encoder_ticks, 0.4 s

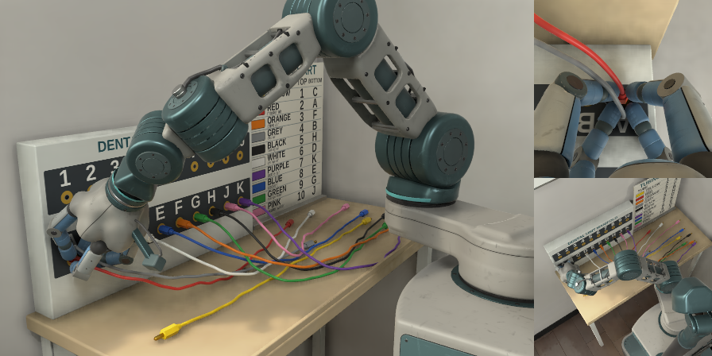R joints 21 -88 38 95 44 20 -3, 603 300 917, 71 0 -71, 50 71 50, 16, tips 0 -19 156, 17 0 156, 0 16 156, -14 0 155. Torso joints 561. Camera -71 745 1212, 58 -79 -23, -81 -59 -1
2285,1041,2482,3124,2548,2272,2010,16,0,-19,156,17,0,156,0,16,156,-14,0,155,561

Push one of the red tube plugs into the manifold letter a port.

2288,1024,2472,3140,2557,2274,2020,35,0,-28,158,25,0,157,0,26,157,-31,0,159,561
